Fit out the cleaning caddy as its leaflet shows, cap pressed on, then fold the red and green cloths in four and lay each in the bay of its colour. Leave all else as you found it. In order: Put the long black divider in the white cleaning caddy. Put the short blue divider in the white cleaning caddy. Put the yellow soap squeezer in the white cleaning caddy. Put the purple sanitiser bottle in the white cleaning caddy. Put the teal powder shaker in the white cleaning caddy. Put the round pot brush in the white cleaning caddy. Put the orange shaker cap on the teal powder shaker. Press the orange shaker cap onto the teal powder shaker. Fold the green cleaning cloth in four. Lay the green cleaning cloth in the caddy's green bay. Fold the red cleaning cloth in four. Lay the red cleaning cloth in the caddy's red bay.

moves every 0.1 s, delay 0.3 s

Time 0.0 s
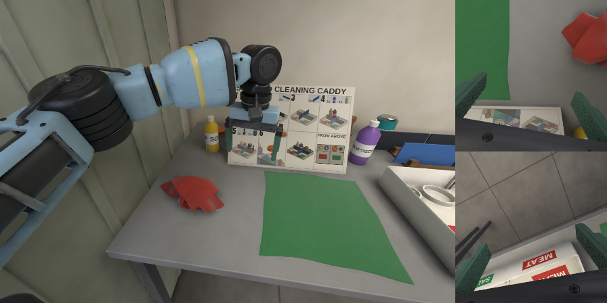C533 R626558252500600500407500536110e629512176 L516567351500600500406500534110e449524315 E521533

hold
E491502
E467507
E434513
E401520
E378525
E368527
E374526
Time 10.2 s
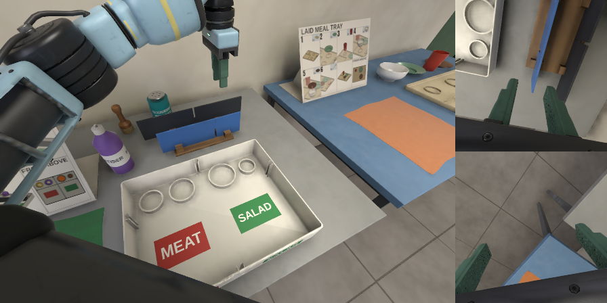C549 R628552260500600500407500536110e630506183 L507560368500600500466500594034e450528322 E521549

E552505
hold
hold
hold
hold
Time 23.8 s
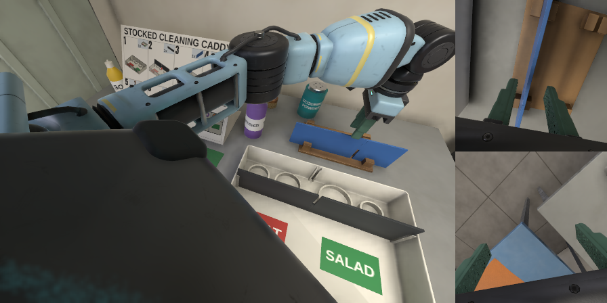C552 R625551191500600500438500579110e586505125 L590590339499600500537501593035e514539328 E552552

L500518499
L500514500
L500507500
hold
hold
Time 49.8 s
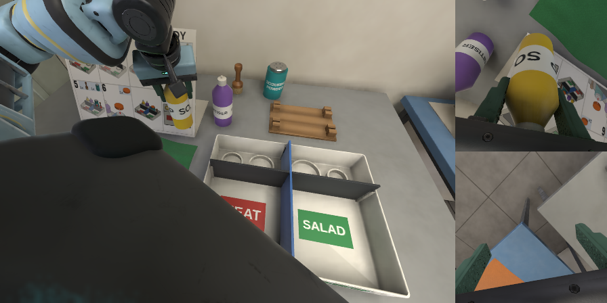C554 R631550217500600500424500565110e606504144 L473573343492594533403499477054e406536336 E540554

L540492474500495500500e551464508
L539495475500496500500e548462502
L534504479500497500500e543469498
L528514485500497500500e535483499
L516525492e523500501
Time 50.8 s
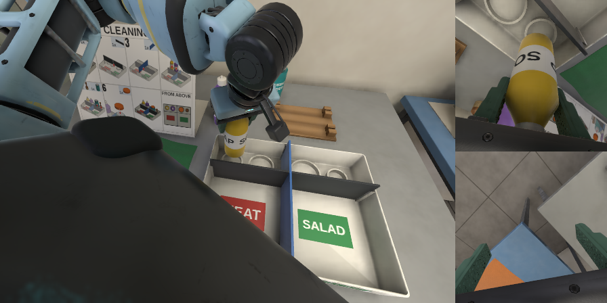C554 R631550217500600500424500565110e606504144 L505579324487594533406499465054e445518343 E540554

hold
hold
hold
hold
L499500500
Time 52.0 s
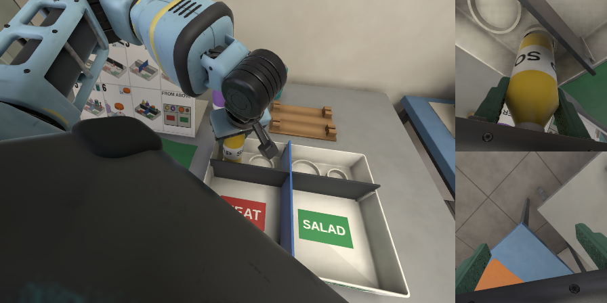C554 R631550217500600500424500565110e606504144 L504590325488594533406500466054e445524345 E540554

L500505500
L500505500
L500504500
L500504500500500499500
L500503500
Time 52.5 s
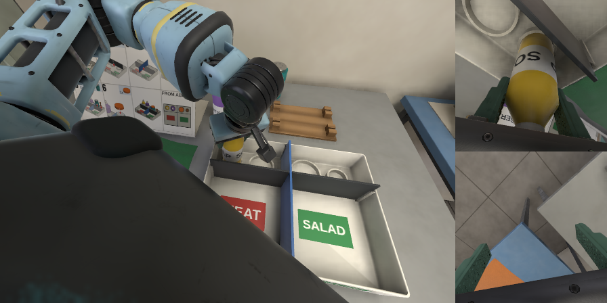C554 R631550217500600500424500565110e606504144 L503593324488594532406500466054e445526345 E540554

hold
hold
hold
L500503500500500500513
hold
hold
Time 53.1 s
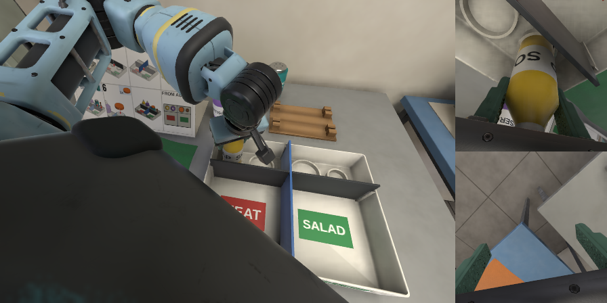C554 R631550217500600500424500565110e606504144 L503594325488594532406500466054e445527345 E540554

hold
L500496500
L500477500e497485497
L500456501500500500503e492475495
L500447503498499499500e488474493
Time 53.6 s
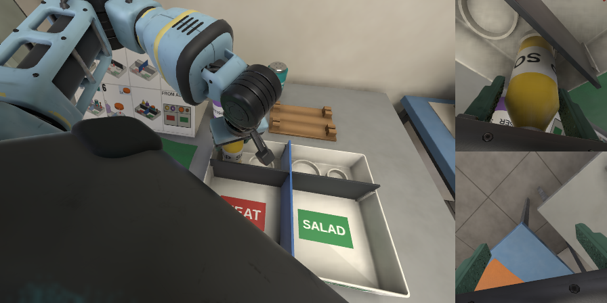C554 R631550217500600500424500565110e606504144 L503595324488594532406500466067e445527345 E540554

L499451508496497498509e483481494
L498465520494495497500
L496481532492493496506
L495492541491492495500
L495498546490492495506
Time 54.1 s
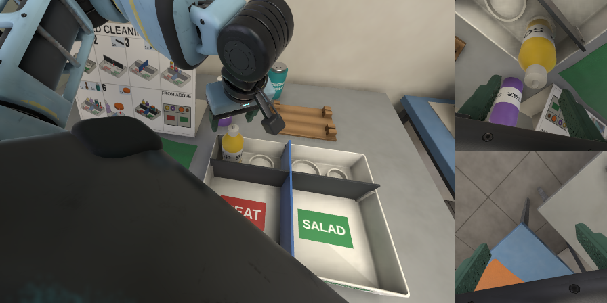C554 R631550217500600500424500565110e606504144 L503574326489595530407501464076e440517343 E540554

L495500549490492496500
L495500552491492496506
L495501553492492495500e495505500
L496501549492493495500
L497500530495496497500
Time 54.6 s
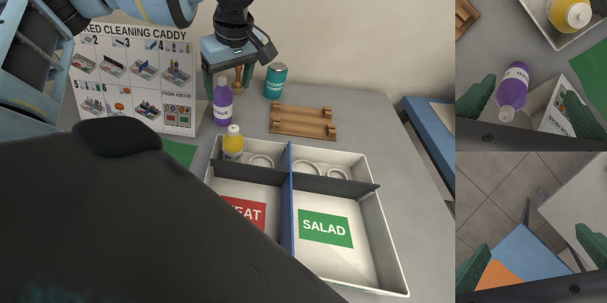C554 R631550217500600500424500565110e606504144 L501569348494599511413501451088e428522342 E540554

L499500510
hold
hold
hold
hold
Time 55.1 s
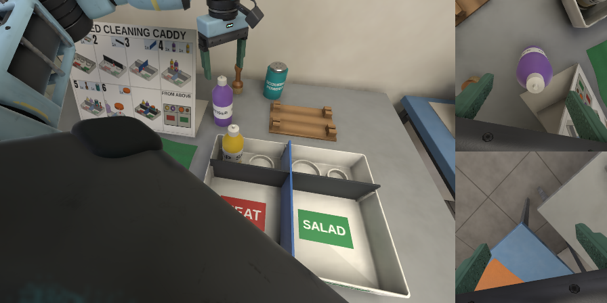C554 R631550217500600500424500565110e606504144 L499569367500600499418500443094e427524342 E540554

L497511500
L493522499501500500500
L493530499
L497533500
L499534500
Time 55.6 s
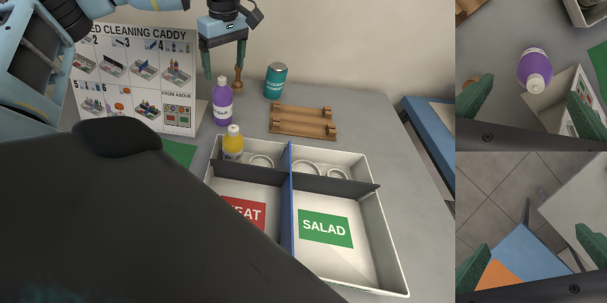C554 R631550217500600500424500565110e606504144 L498570367500600500418500443094e426525343 E540554

L500531500
L500525500e500505501
L500517500
L500508500
hold
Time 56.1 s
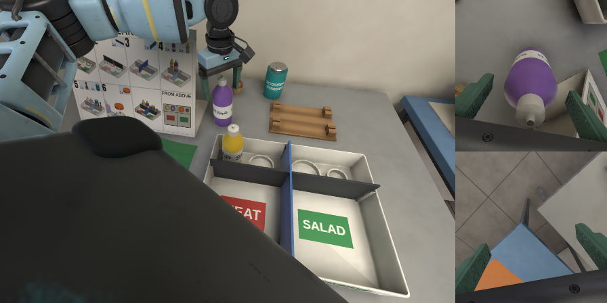C554 R631550217500600500424500565110e606504144 L496589367500600500418500443094e423532343 E540554

L500500500
L500500500500499500460
L500500500500499500460
L500500500500500500460
L500500500500500500460
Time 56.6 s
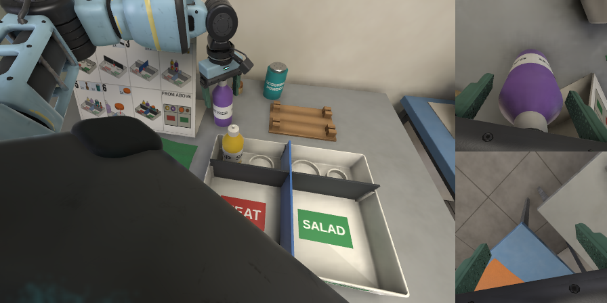C554 R631551217500600500424500565110e606504144 L496592367500600500418500443093e424533343 E540554

L500500500500500500490
L500500500500500500490
L500498500500500500490
L500486500
L501471500
L504460499
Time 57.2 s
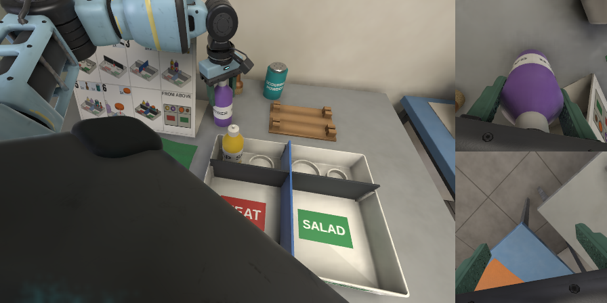C554 R631551217500600500424500565110e606504144 L497592367500600500418500442063e424533343 E540554

L507455497
L515457495e515480500
L525462492
L535471483
L539479474
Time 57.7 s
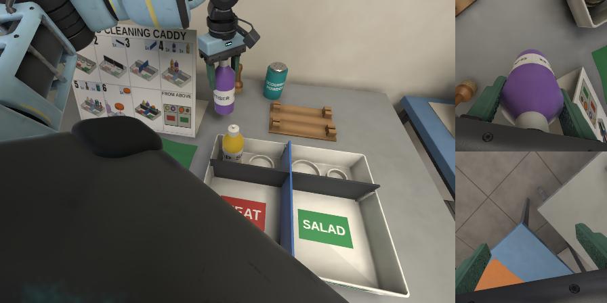C554 R631550217500600500424500565110e606504144 L499575366500600500418500442063e425528343 E540554

L532486468
L522490463e515489498
L515491457
L512492452
L511493451
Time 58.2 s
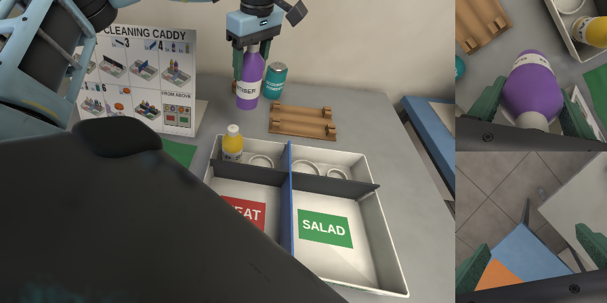C554 R631550217500600500424500565110e606504144 L516563354500600500418500442063e440520343 E540554

L511494452
L509498457e515490496
L508504463
L506517473
L504530482
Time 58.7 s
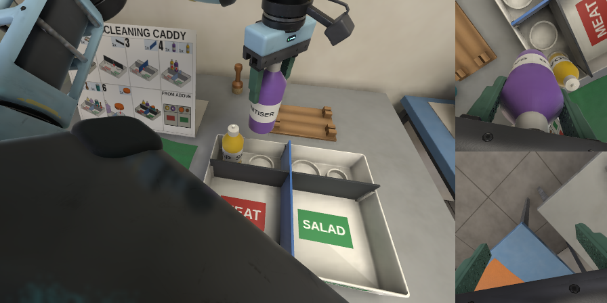C554 R631550217500600500424500565110e606504144 L523560328500600501418500442063e447515342 E540554

L501537492
L500536498
L500535500e501515504
L500533500e502513503
L500520500e501509502
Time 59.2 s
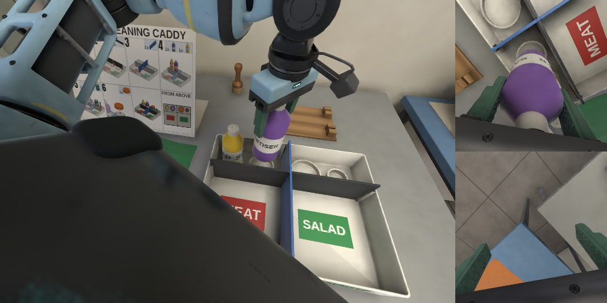C554 R631550217500600500424500565110e606504144 L525574318500600500418500442063e452518342 E540554

Le501501500
hold
hold
hold
hold
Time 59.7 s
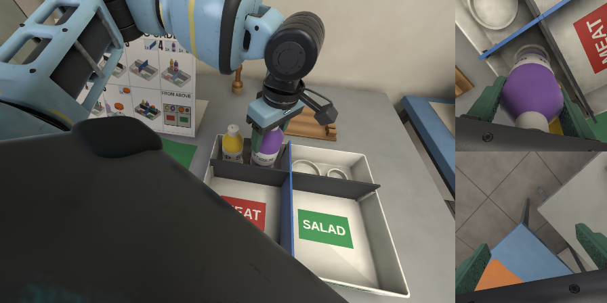C554 R631550217500600500424500565110e606504144 L525585318500600500418500442063e453524344 E540554

L500500500
L500502499
L500504499
L500504500
L500504500
L500503500
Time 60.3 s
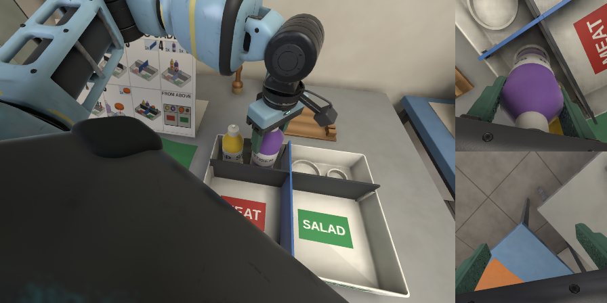C554 R631550217500600500424500565110e606504144 L525586318500600500418500442063e453524344 E540554

L500503499
L500504499
L500504500
L500503500
L500503500
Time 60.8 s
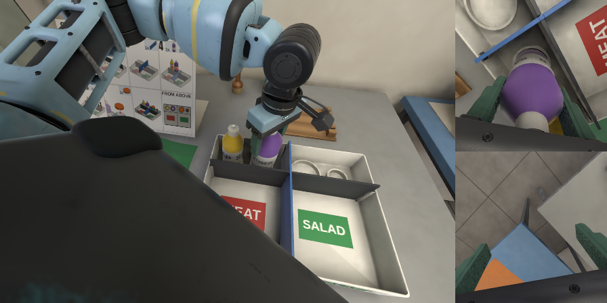C554 R631550217500600500424500565110e606504144 L525589318500600500418500442063e453525344 E540554

L500504500
L500503500
hold
hold
hold
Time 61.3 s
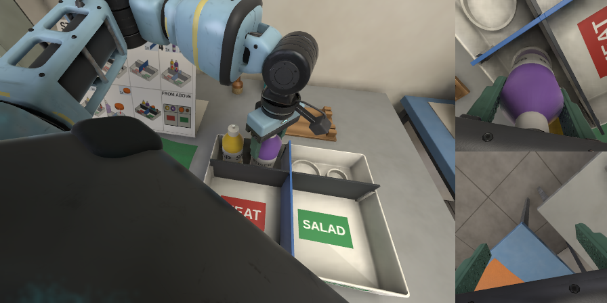C554 R631550217500600500424500565110e606504144 L525591318500600500418500442063e454527344 E540554

L500503500500500500513
hold
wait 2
L500498500
L500480500
L500459500500501500500
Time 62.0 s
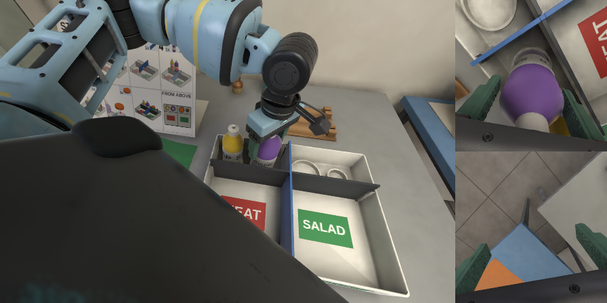C554 R631550217500600500424500565110e606504144 L525592318500600500418500442076e454527345 E540554

L500451502501502500503e496476495
L501453506502505500505e498476494
L504467517503510500500
L507484529504514500503
L510497539505516500500
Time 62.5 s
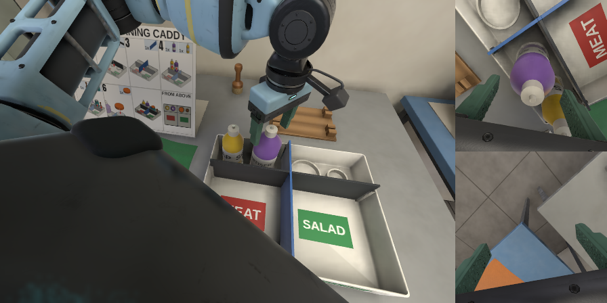C554 R631550217500600500424500565110e606504144 L525575319500600501417501444081e453520343 E540554

L511504543506517501504
L511508546507517501500e504505501
L512509548507516500503e505506501
L513510550506516500500e506507501
L512511550506517501503
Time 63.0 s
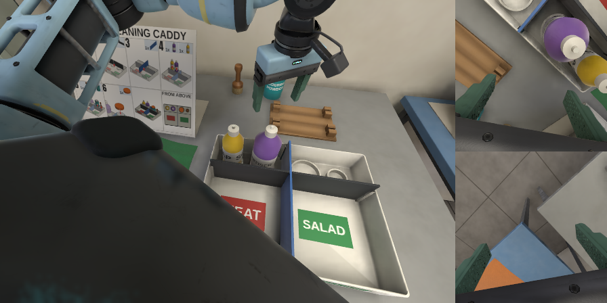C554 R631551217500600500424500565110e606504144 L530570337501600510405504470088e453519343 E540554

L513510551507517500500
L513511551507516500503
L513511550506516500500
L513511550506517501503e516507498
L514510550507517500500
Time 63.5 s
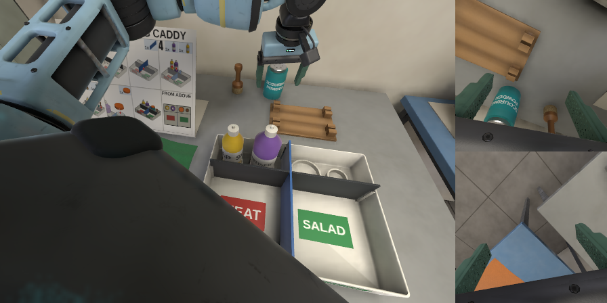C554 R631550217500600500424500565110e606504144 L536575364505598520400505501097e457522343 E540554

L514510550507516500503
L513510548507516500500
L513509545506515500500
L509506530504510500500
L504503512
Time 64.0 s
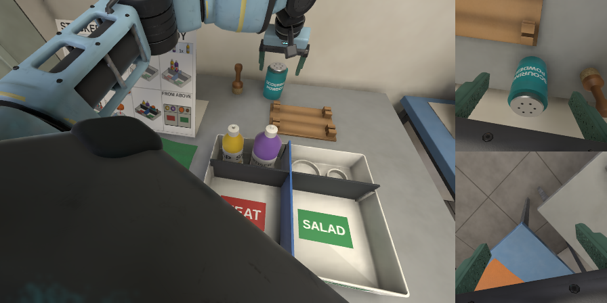C554 R631551217500600500424500565110e606504144 L543580391511596528405502532103e466528342 E540554

hold
hold
hold
hold
L499511506501499500500
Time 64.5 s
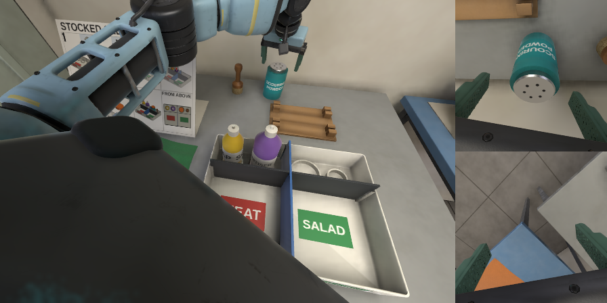C554 R631550217500600500424500565110e606504144 L546582401514594530410500543103e475532340 E540554

L499522512501499499500
L502532514
L504534513
L504529510
L503519507
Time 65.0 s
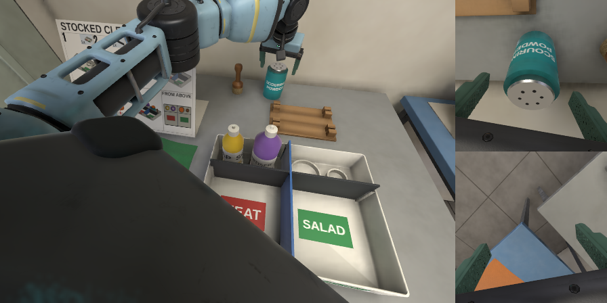C554 R631551217500600500424500565110e606504144 L546588405515594531409500542103e476535340 E540554

L502509503
L500503501
hold
hold
hold
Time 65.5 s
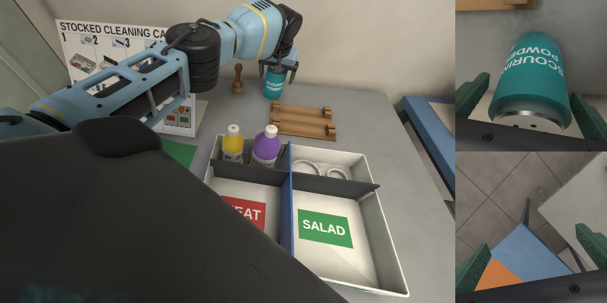C554 R631551217500600500424500565110e606504144 L547599408515594531409500542103e486544335 E540554

L501500500500500500460
L500500500500500500460
L500500499500500500460
L499500500500500500460
L500500500500500500460
L500500500500500500490
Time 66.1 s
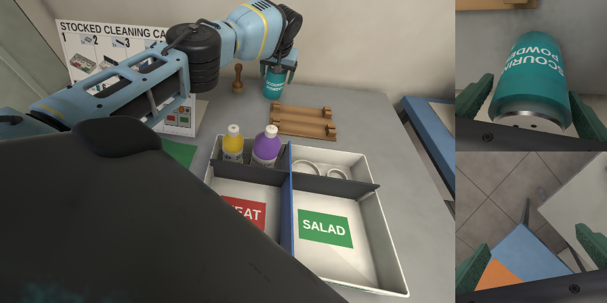C554 R631551217500600500424500565110e606504144 L547600408515594531409500542079e485544336 E540554

L500492500500500500490
L500478500500500500490
L501463497
L501455490e487473506
L502457482e482471508
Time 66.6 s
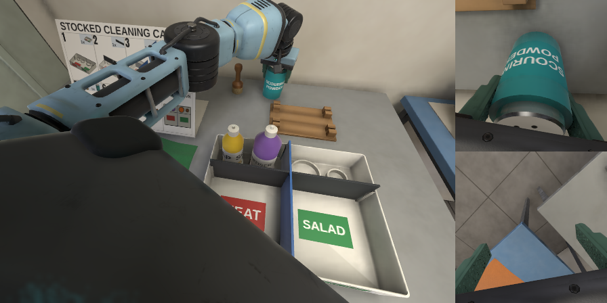C554 R631551217500600500424500565110e606504144 L547598408514594531409500542073e485543335 E540554

L502465474e477476509
L503476464e473480508
L504482456
L505488449
L505490445
